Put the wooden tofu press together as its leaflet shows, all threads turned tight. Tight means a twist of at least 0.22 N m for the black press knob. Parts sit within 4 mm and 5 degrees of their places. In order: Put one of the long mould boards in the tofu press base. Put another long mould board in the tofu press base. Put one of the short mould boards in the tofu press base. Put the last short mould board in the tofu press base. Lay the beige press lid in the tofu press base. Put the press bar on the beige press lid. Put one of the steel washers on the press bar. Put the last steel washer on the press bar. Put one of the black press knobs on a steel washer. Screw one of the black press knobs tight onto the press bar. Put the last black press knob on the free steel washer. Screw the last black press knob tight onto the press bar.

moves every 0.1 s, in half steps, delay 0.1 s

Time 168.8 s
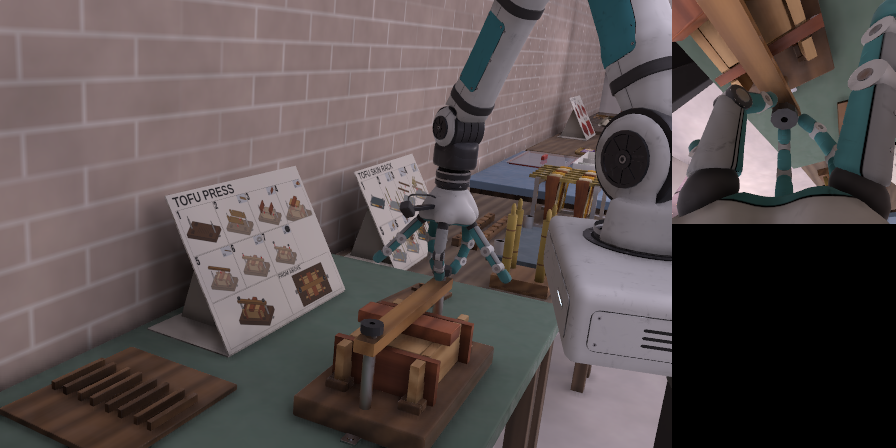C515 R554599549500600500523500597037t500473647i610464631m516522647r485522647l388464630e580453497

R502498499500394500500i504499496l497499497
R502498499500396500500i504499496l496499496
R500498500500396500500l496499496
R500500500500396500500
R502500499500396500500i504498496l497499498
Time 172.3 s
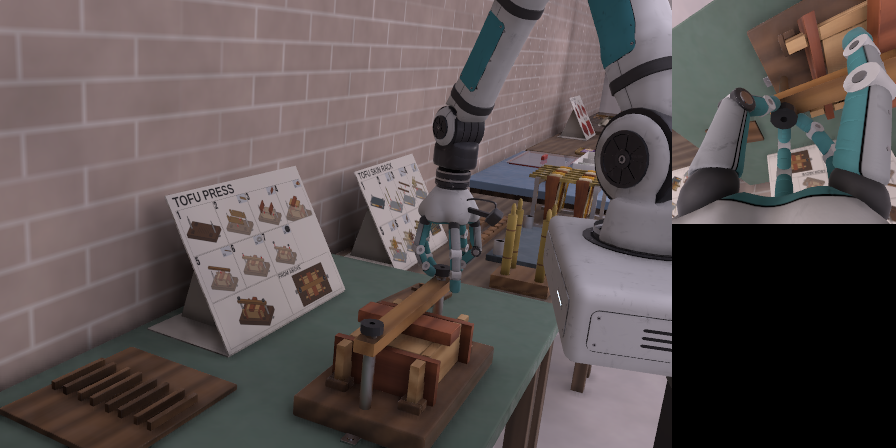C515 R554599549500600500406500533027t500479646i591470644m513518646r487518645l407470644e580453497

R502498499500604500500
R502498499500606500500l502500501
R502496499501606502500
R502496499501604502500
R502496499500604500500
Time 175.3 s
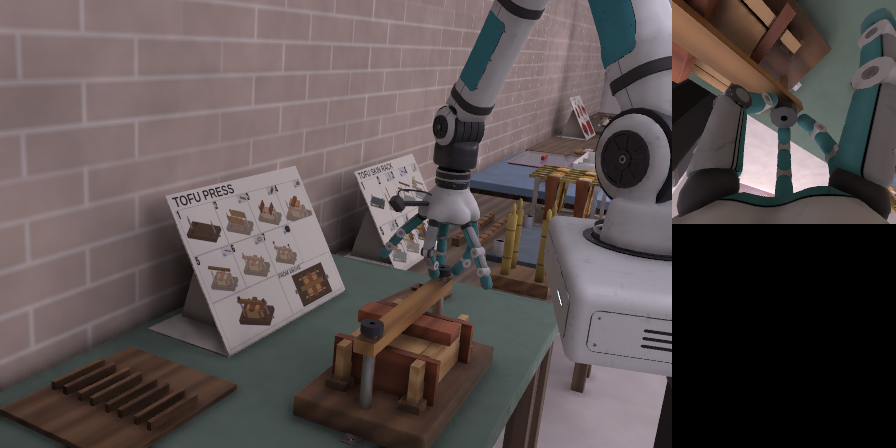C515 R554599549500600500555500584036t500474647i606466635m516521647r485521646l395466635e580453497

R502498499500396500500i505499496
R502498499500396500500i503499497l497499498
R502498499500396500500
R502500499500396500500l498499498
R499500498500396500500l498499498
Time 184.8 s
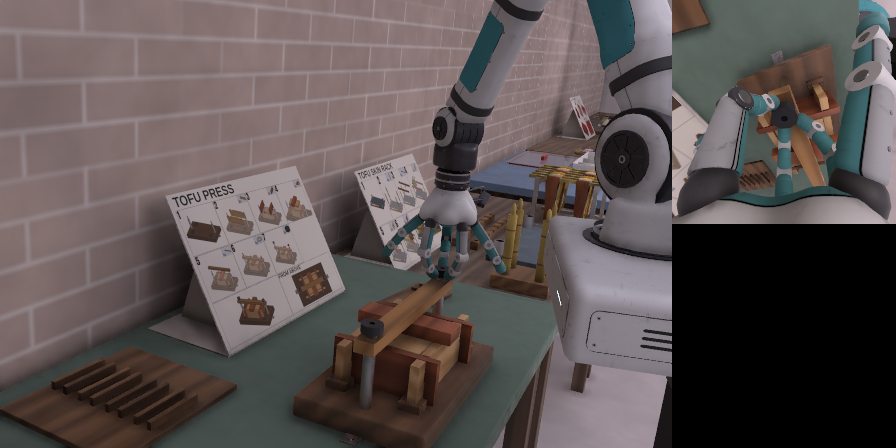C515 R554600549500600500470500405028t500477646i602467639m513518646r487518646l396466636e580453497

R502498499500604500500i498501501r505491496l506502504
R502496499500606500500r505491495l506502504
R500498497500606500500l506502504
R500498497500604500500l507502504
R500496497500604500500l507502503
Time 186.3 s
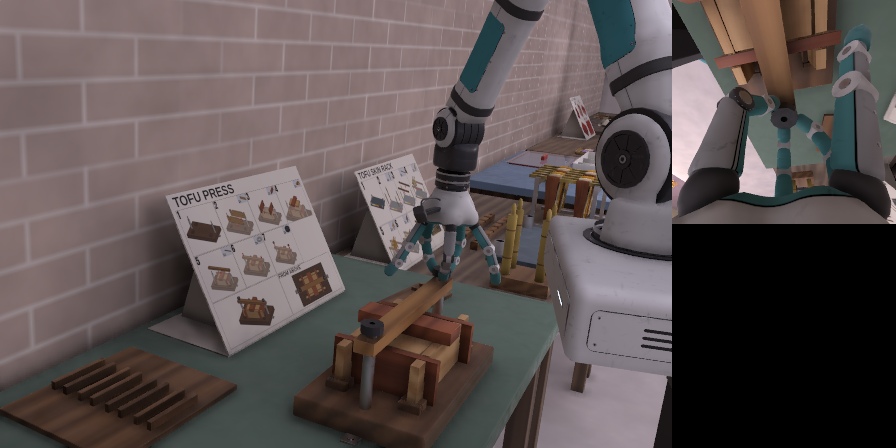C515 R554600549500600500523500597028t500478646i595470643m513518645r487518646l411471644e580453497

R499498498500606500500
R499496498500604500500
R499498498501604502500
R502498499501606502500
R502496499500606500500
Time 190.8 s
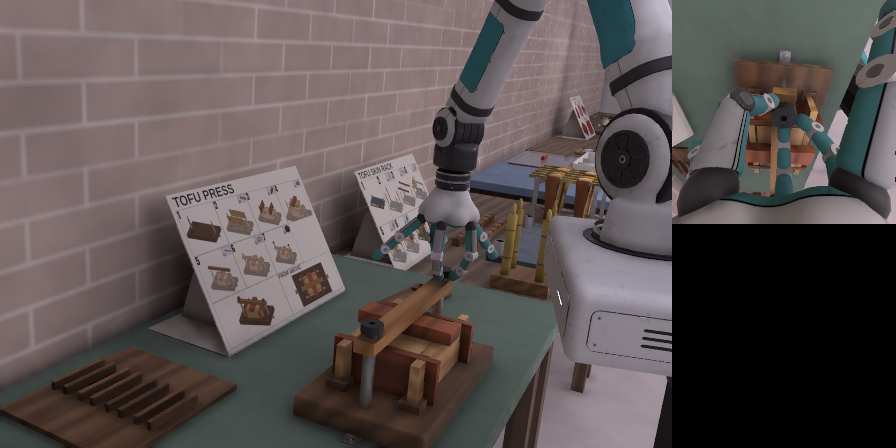C515 R554600549500600500523500403031t500476647i613463629m513519647r486519647l388464630e580453497

R499498498500502500500t500516492m493489494r507490494l506502505
R500498497500536500500t500518490i494502505m492487492r507489493l506502505
R502498499500578500500t500519489i494502505m491486491r508488493l507502506
R502498499500600500500t500520489i494502505r507487493l505501504
R500498497501606502500t500521488i494502504m490485491r507486492
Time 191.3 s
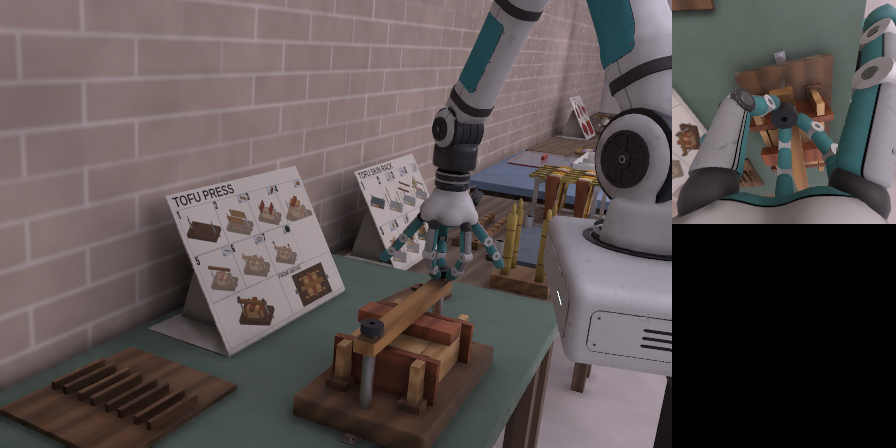C515 R554600549500600500476500403027t500478646i604466637m513517646r489518645l398467639e580453498

R500498497501606502500i494502504m490485490r507485491l502501501
R500498497500606500500i494502504
R500498497500606500500i493502504
R500496500500604500500i493502504l503501502
R500496500498604501500t500522487i494502503l505502503
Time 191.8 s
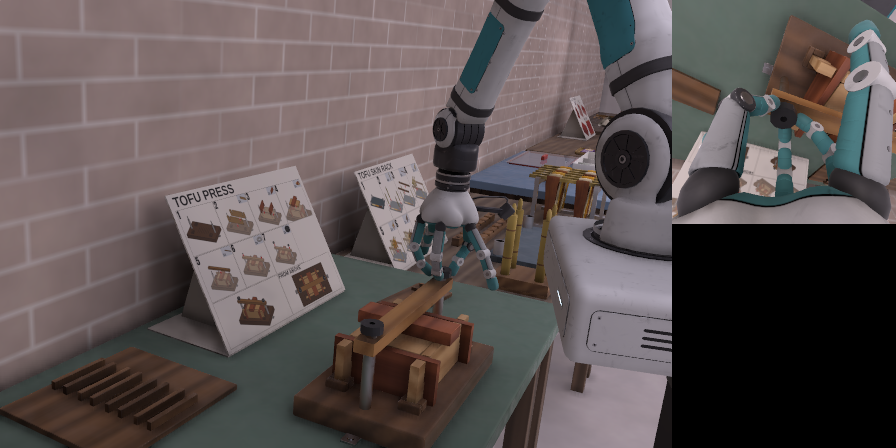C515 R554600549500600501409500459027t500478646i596469642m513517646r489518645l401468640e580453497

R502498499498606501500i495502503r507484491
R502498499500606500500
R499496498500606500500l503501501
R500496497500606500500
R502498499500604500500l503501501
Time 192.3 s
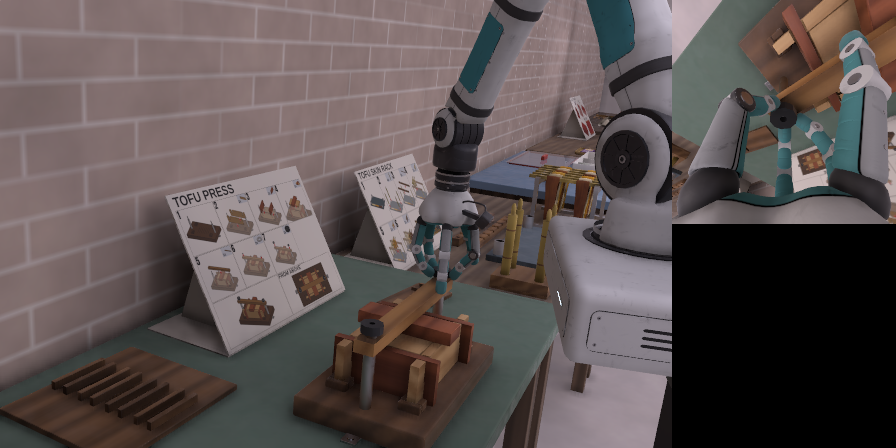C515 R554600549500600500422500562027t500478646i590471645m513517646r488518645l407470643e580453498

R502498499500602500500l504501502
R502496499501592502500
R502496499501580502500
R502496499500576500500r506483491
R502496499500576500500
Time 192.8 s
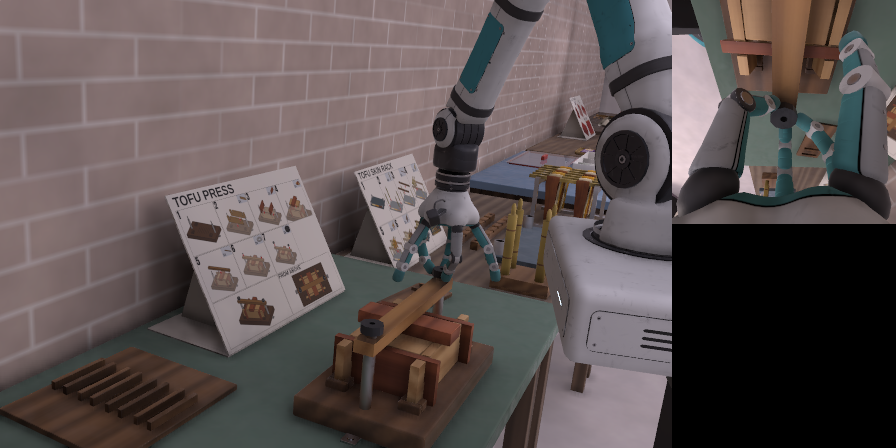C515 R554600549500600500486500599027t500479646i590471645m513517646r489519645l411471645e580453498

R500496497500574500500
R500496497500574500500
R500496497500576500500m488486491r504482491
R500496497501576502500
R502496499501576502500m486488491r502480491
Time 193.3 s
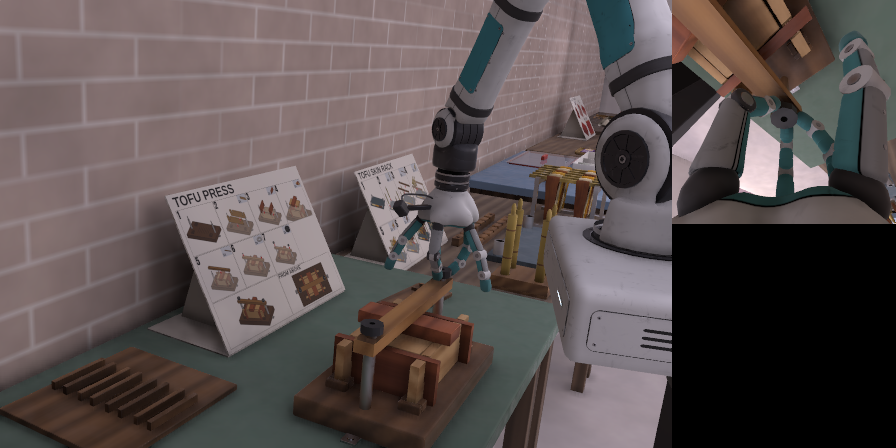C515 R554600549500600500554500584026t500479646i590471645m515515646r491520645l411471645e579453498

R502496499500576500500
R500496497500576500500t501520488m485490491r499479491
R500496497500568500500t501519489m485492492
R500496497500542500500
Rt501517490m480495492r502482492
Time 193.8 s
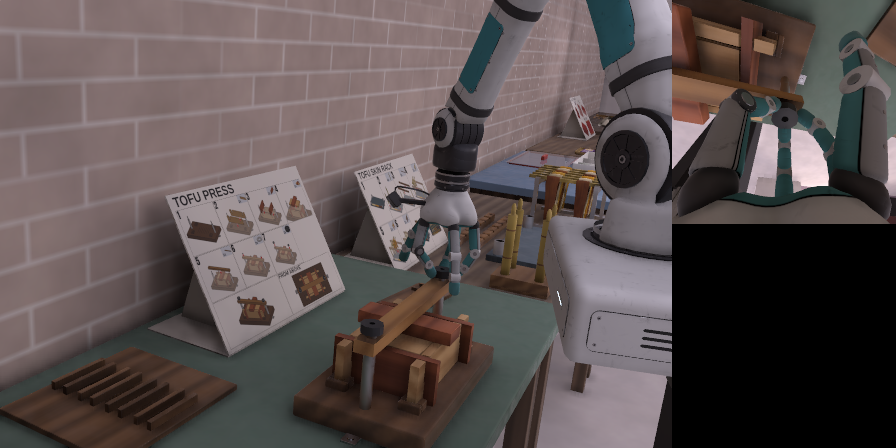C515 R554600549500600500594500535026t500480646i590471645m519512646r488518645l411471645e580453498

Rt501517490m479496491
Rt501516491m478496492r503483492
Rt501516491m478497492
Rt501516491
R503496500t501515491m477498491
Rt502515491
R503496500t502515491m477498491r504484491
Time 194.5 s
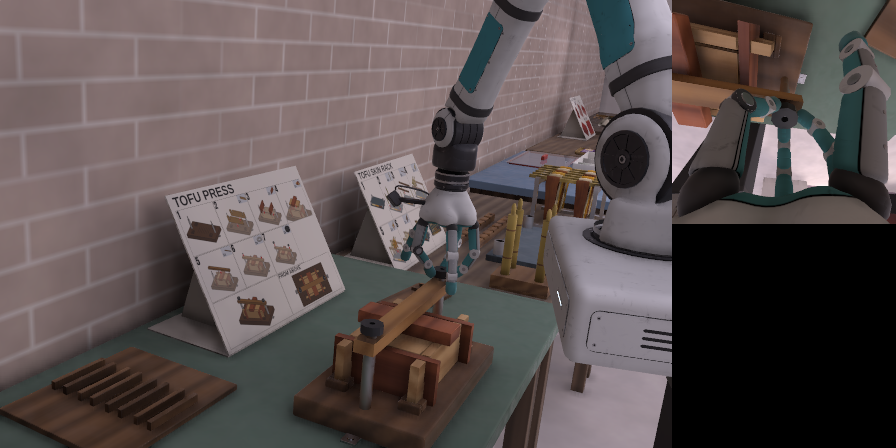C515 R554600549500600500594500533026t500480646i590471645m517514646r487518646l411471645e579453498

Rt502515491m477498491r505484491
Rt502516491m476498491
Rt502516491m478496491r507485491
Rt501508496m491497496r503492496
R503494500t500499500m501500500r500499500
Rr499500500
Rm500501500r499500500
Rt500500499r499501499
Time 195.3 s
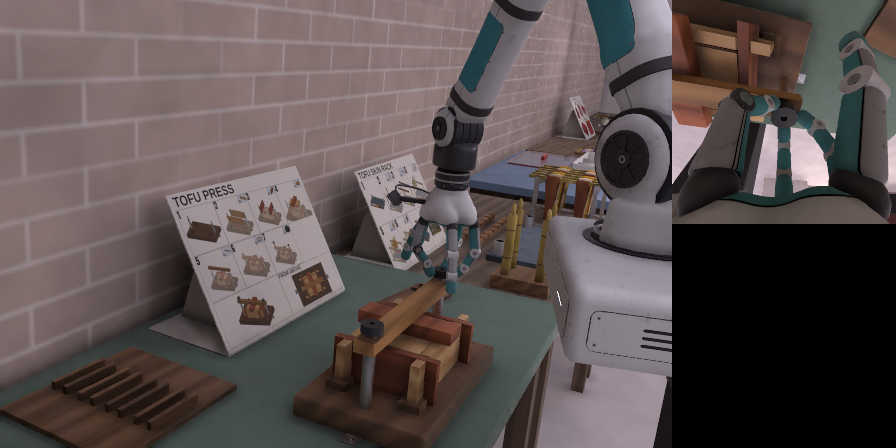C515 R554599549500600500595500533030t500477646i590471645m518515646r486519646l411471645e580453497

R502498499t500500499m500502499
Rt500495499i503499499m503505500r497504500l497499499
Rt500492500i513496493m502508501r496506501l487496493
Rt500492500i516495489m501508501l487496492
R500500497t500496501i514495490r498503501l487496492
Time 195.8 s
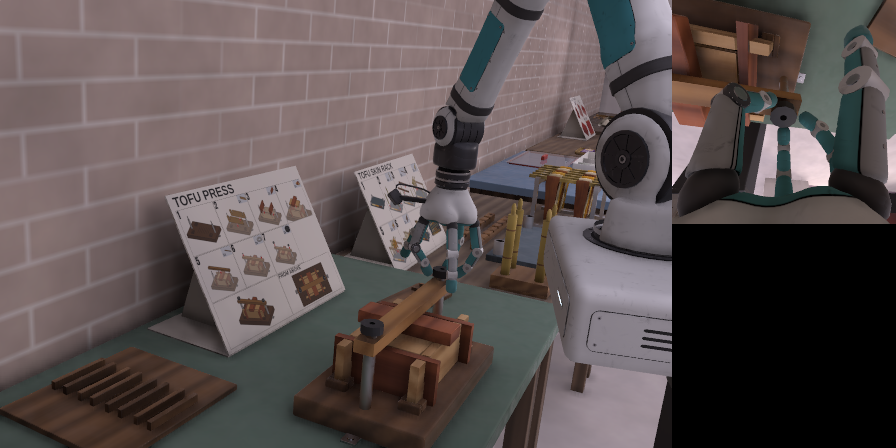C515 R554599550500600500595500532043t500470646i600468640m519522647r482524646l402468641e580453497

Ri507498494l489496492
Ri506498495l489496491
R502500499l494498494
Rm499501500l496499496
R502496499t500498500m501503500r499502500l496499496
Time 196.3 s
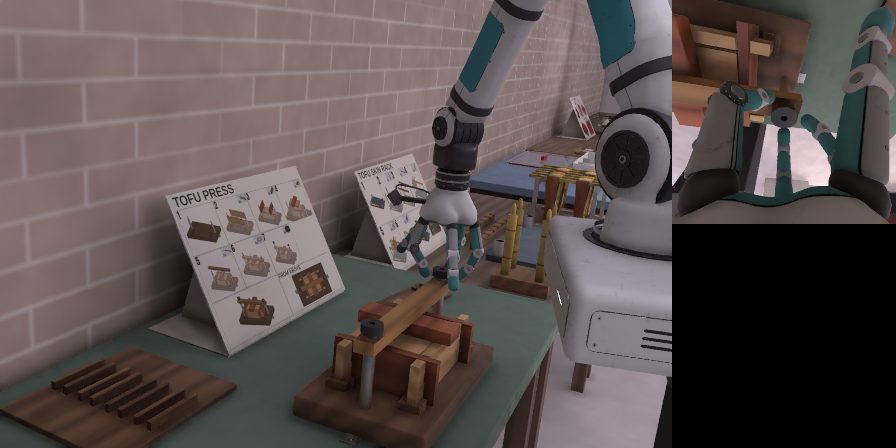C515 R554600549500600500595500532045t500469647i606466636m519524647r482525647l391465633e580453497

R502486499t500495500i504499497m503505500r497505500l496499496
R502474499t500491500m505507500r495507500
R503464498t500489500i504499497m506509500r494509500
R508454494t500489500i504498496m507510500r493509500
R517440490t500489500i504498496m507510500r493510500
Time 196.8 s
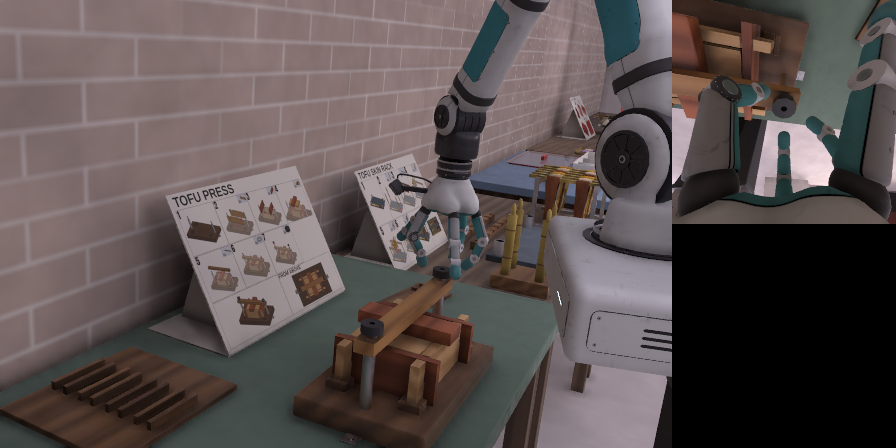C515 R555592549500600500595500532068t500457647i610465632m525534647r476534647l391465633e583450492

R527428486
R533426484
R533430484
R525446487
R516464491
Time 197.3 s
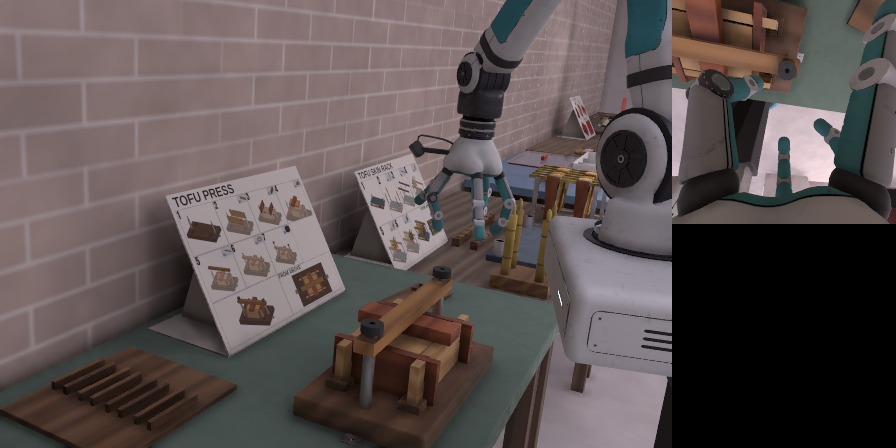C515 R562574545500600500595500532084t500450647i611463630m529541647r471541647l391465633e592444475

R508484497
hold
hold
hold
hold
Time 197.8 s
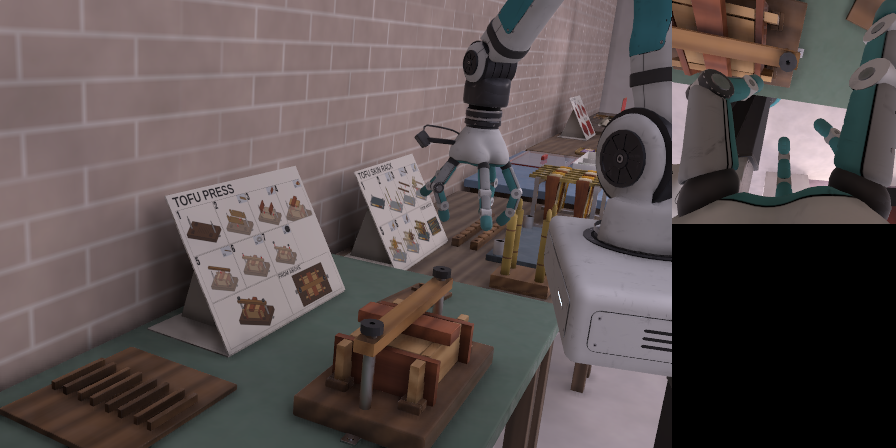C515 R563572545500600500595500532084t500450647i611463630m529541647r471541647l391465633e593443473

hold
hold
hold
hold
hold
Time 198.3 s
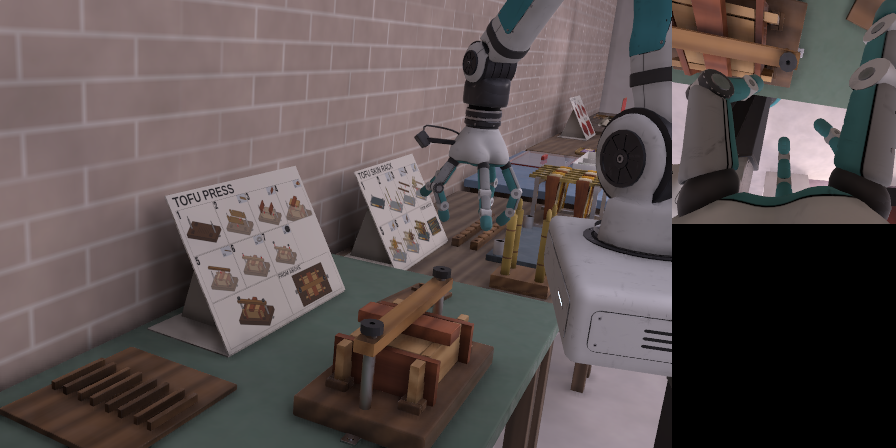C515 R563572545500600500595500532084t500450647i611463630m529541647r471541647l391465633e593443473

hold
hold
hold
hold
hold
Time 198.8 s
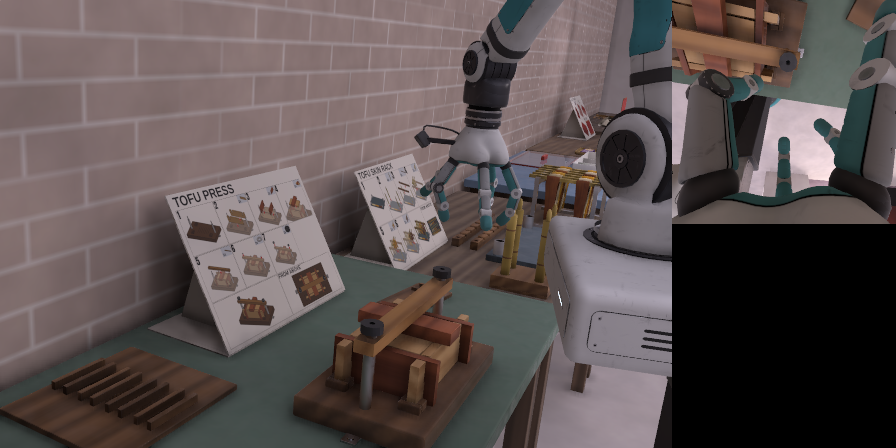C515 R563572545500600500595500532084t500450647i611463630m529541647r471541647l391465633e593443474

done
